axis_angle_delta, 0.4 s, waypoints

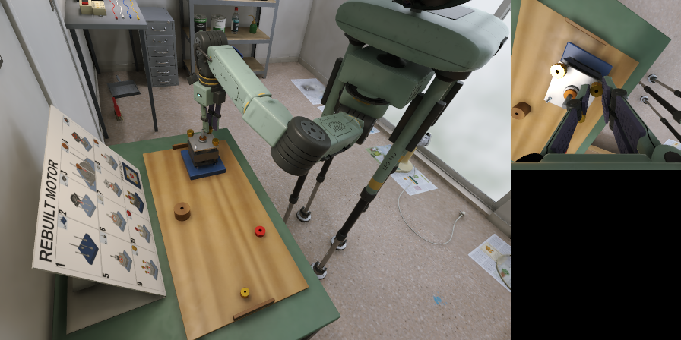R 521 -333 144, 0 0 -100, -99 -11 0, 19. Base. Camera 975 208 646, -58 -42 -69, -68 72 14

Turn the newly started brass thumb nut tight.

position: -0.1 0.1 0.0; rotation: 0.00 0.00 -1.00 56.4; gripper: 1.3
base: 0.0 0.0 0.0
